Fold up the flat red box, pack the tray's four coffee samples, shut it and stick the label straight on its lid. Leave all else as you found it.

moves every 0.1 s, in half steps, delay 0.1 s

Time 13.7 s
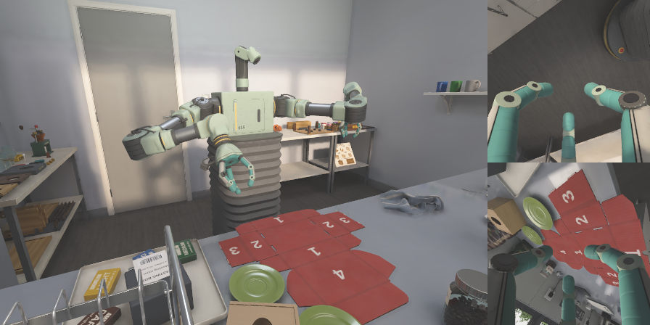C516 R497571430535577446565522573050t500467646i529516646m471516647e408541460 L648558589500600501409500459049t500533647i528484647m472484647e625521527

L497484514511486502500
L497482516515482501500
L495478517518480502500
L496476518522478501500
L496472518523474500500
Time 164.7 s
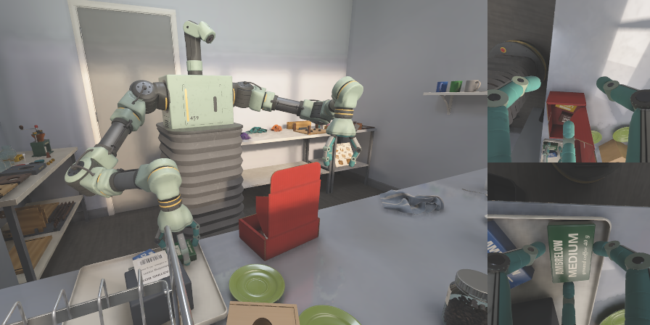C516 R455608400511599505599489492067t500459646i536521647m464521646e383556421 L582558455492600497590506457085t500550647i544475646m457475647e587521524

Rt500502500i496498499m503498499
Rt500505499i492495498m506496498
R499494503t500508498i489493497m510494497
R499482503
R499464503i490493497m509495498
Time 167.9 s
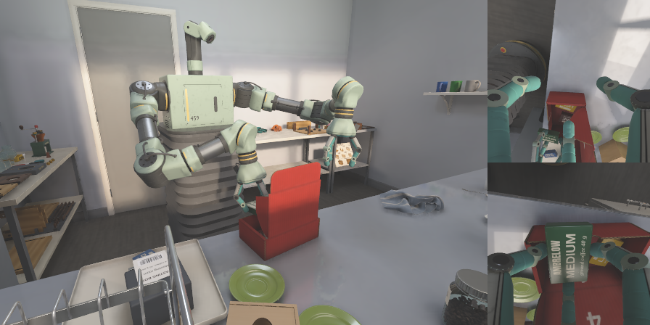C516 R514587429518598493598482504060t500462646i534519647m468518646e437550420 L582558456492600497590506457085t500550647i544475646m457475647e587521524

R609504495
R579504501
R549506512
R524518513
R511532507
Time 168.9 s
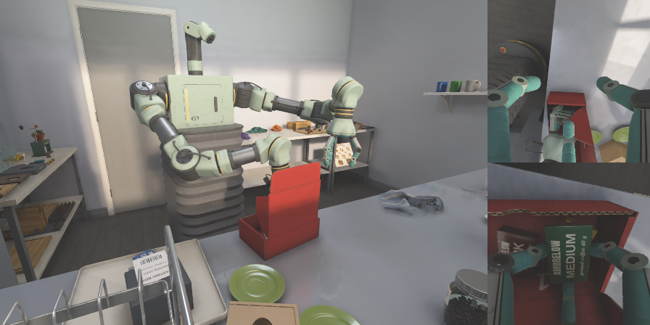C516 R538599429519598493598481505060t500462646i534519647m468518646e456551433 L582558456492600497590506457085t500550647i544475646m457475647e587521524

Rt500499500i501500500m499500500
Rt500498500i502501500m498501500
Rt500497500i503502500m497502500
Rt500496500i503502500m496502500
Rm496503500
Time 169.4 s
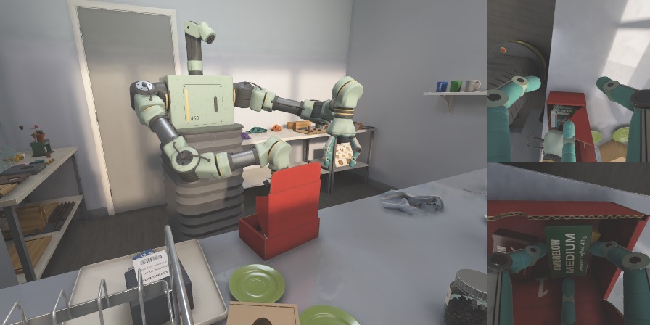C516 R538601429520598493598481505065t500459647i536520647m466519646e456552434 L582558456492600497590506457085t500550647i544475646m457475647e587521524

hold
R496494501i501501500
R495478504
R494460506
R491442510
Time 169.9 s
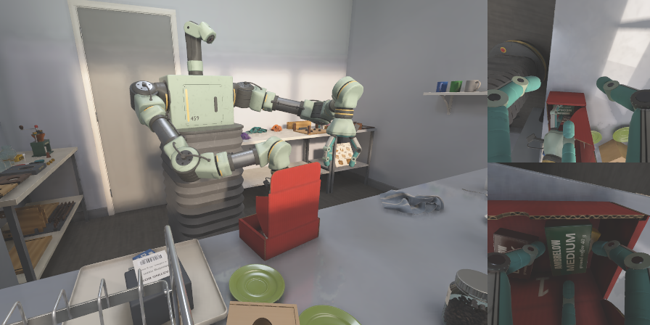C516 R537600429519598493598481505072t500456647i538522647m462522646e456552434 L582558456492600497590506457085t500550647i544475646m457475647e587521524

R488436513
R481446518
R473462518e490498491
R453480512
R430488502501496502500
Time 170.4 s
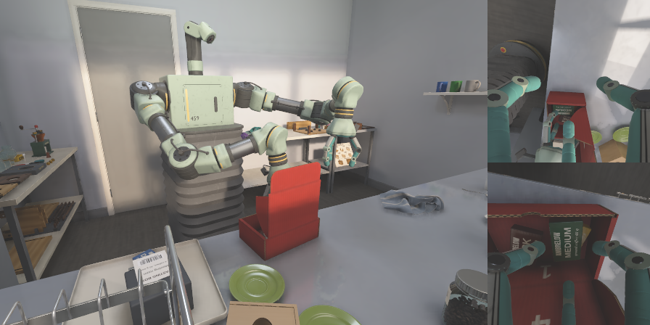C516 R535589432520598492598481505072t500456647i539522647m462522646e455548430 L582558456492600497590506457085t500550647i544475646m457475647e587521524

R404490486501494502500
R383490476501490502500t500496500i503502500m496502500
R371490468501484502500e389508446
R369488462501478502500i503502500e385506452
R373488454501468504500e385502458
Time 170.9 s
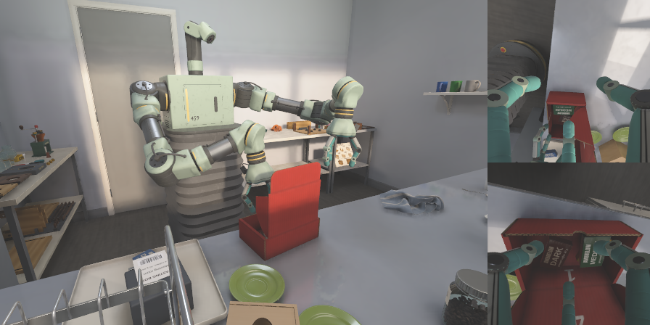C516 R515587429520598493598481510077t500453647i540523647m460523646e438551421 L582558455492600497590506457085t500550647i544475646m457475647e587521524

R375488449502462506500e385496463
R378488444502454506500e387492470
R378488444502450506500e390490478
R377488442502444506500e392488484
R377490442501440508500e399486490
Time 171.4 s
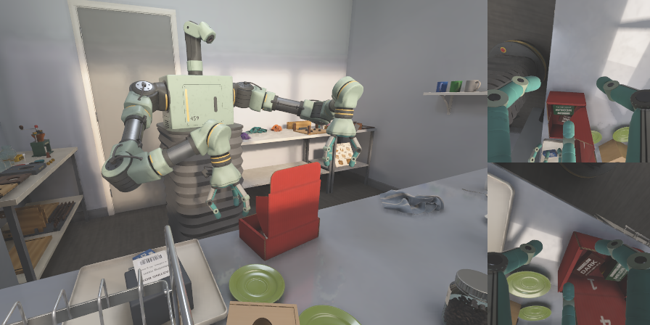C516 R488585419518598500591484538080t500452647i542524647m459524646e412550414 L582558456492600497590506457085t500550647i544475646m457475647e587521524

R379490441501438508500e402484495
R380490443501436508500e408482499
R380490443503436508500e413480501
R380490443503436508500e418480504
R378490444503436508500e424480506
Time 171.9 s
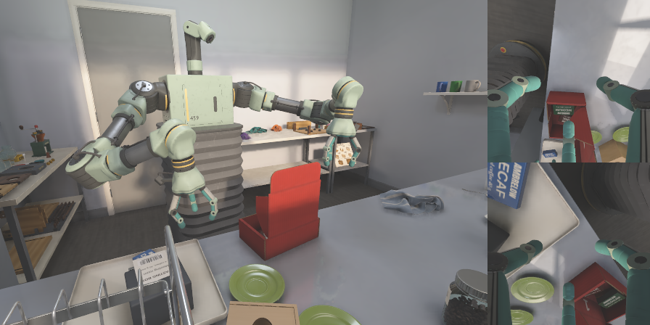C516 R462583407511599508566487574080t500452647i542524647m459524646e390547413 L582558456492600497590506457085t500550647i544475646m457475647e587521524

R382490445500438506500
R398498452500444506500e439478507
R418506461499456504500e453482506
R437518472501466504500e469496509
R450524480501474504500e481510513
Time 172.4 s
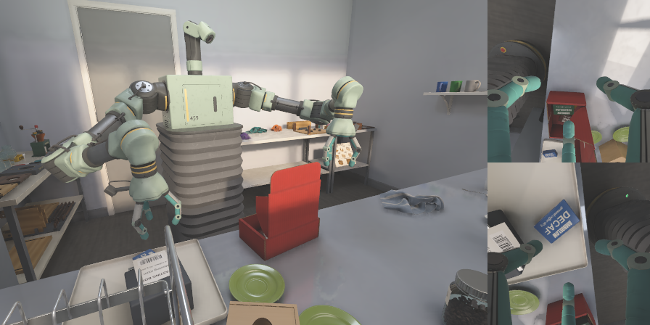C516 R438583396502599512529488595080t500452647i542524647m459524646e374542415 L582558455492600497590506457085t500550647i544475646m457475647e587521524

R468520488501482502500
hold
R496500499498498501500
hold
hold
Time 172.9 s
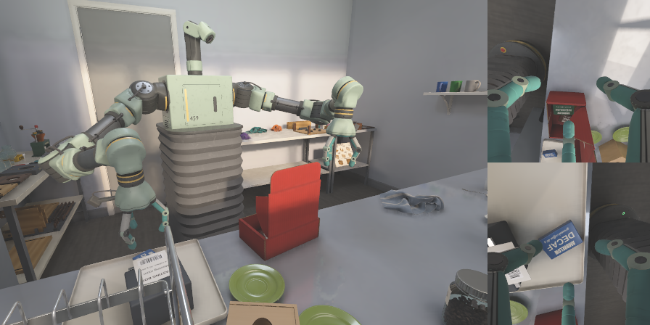C516 R432587393499599512517488598080t500452647i542524647m459524646e371544417 L582558455492600497590506457085t500550647i544475646m457475647e587521524

R499504504503500508500
R496512508506500517500
R495522510513500529500e540472469
R493532511515500535500e546462462
R493550509514500533500e549476470
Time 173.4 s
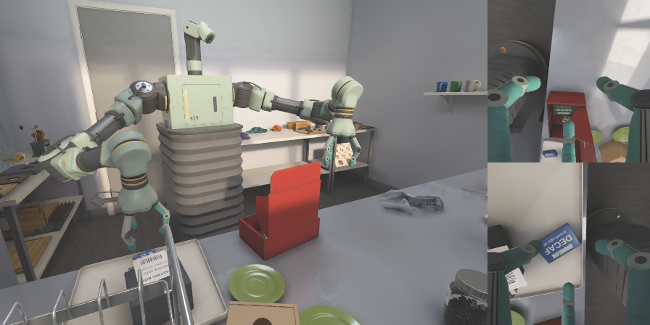C516 R431588394491598515518486597080t500452647i542524647m459524646e374542415 L582558455492600497590506457085t500550647i544475646m457475647e587521524

R495566508509500524500
R496574506505500515500
R498570505
R497554503
R496536501
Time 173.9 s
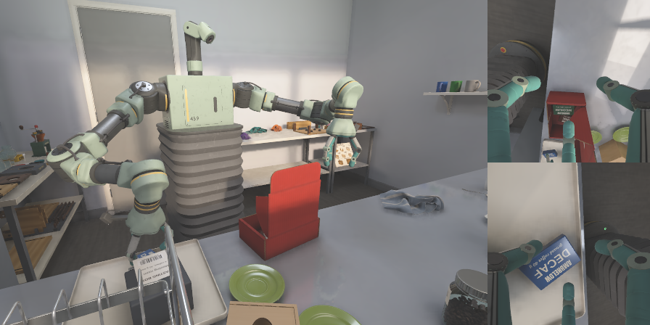C516 R430602395474594523521482596080t500452647i542524647m459524646e382542412 L582558455492600497590506457085t500550647i544475646m457475647e587522524

R498518501
hold
hold
Rt500504500i496498500m504498500
Rt500512500i490494500m510494500
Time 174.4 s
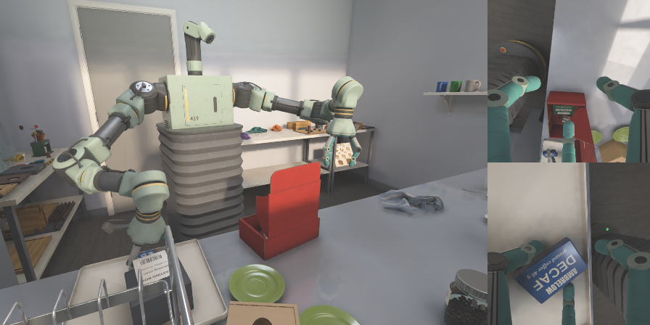C516 R430607395474594522521483596080t500452646i542524647m459524646e382546414 L582558456492600497590506457085t500550647i544475646m457475647e587521524

Rt500512500i490494500m510494500
Rt500507500m506496500
Rt500502499i496498499m504497499
Rt500505498i494497498m508494498
R499494503t500508498i492495497m511493497
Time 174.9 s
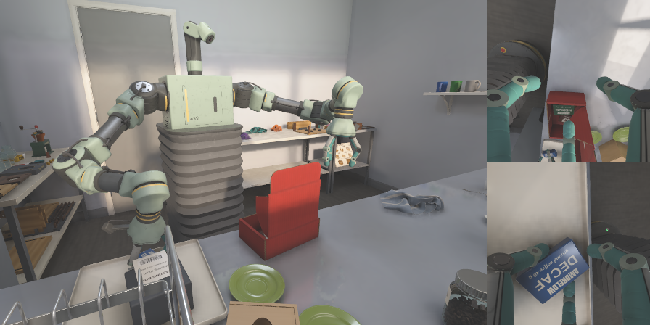C516 R430607395474594523521483596060t500461647i531518646m466520646e382546414 L582558455492600497590506457085t500550647i544475646m457475647e587522524

R498482501
R498464501t500511498i494496498m510491497
R498442501m509490497
R499426503i497499500m509489497
R501416502t500509498m509488497
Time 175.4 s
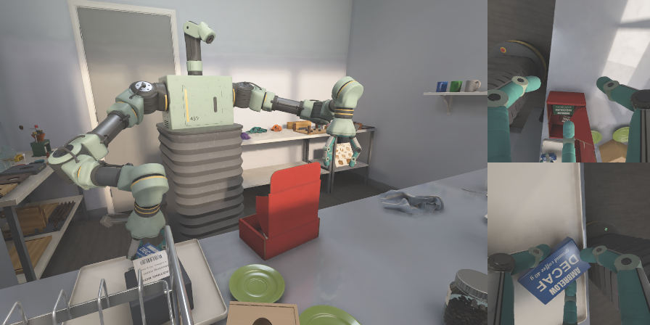C516 R430601395474594522521483596050t500464646i522512643m469521646e381543412 L582558455492600497590506457085t500550647i544475646m457475647e587521524

R499414503
R501424502
R498440501
R499464503m508487497
R498482501500500500500
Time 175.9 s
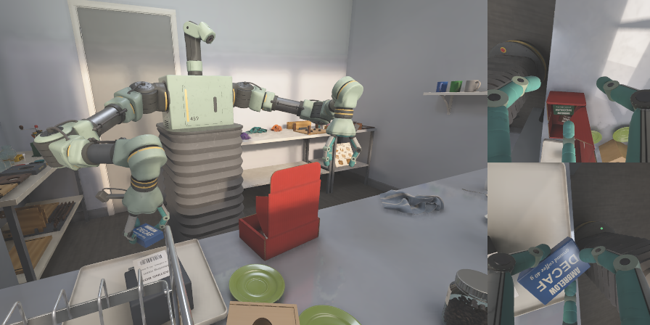C516 R430585395474594522521483596050t500463646i522512644m469521646e379530407 L582558455492600497590506457085t500550647i544475646m457475647e587521524

hold
hold
R499498503
R501498504
R521498512497500499500
R546498522
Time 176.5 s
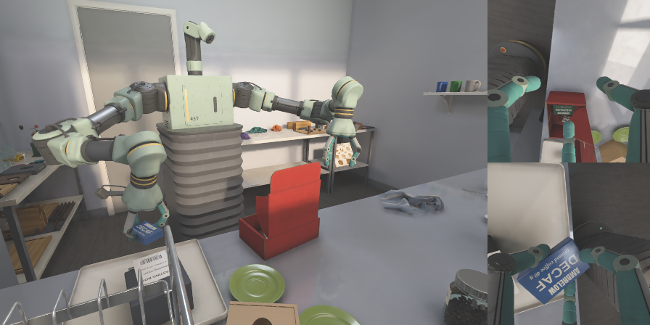C516 R430584395474594522521483596050t500463646i521512644m468520646e379528407 L582558455492600497590506457085t500550647i544475646m457475647e587522524

R581498535495498498500
R605498543494498496500
R619498548492498496500
R622498550492498496500
R620498550492498496500
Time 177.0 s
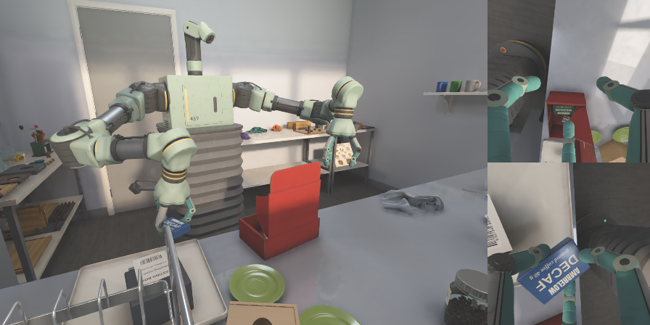C516 R449585402475595518519486597050t500463646i521512644m468520646e392529404 L582558455492600497590506457085t500550647i544475646m457475647e587521524

R620498550494498494500m508487497
R620498550494498494500e615514512
R620498550494498494500e615514518
R619500553492498496500e620516527
R618500555492498496500
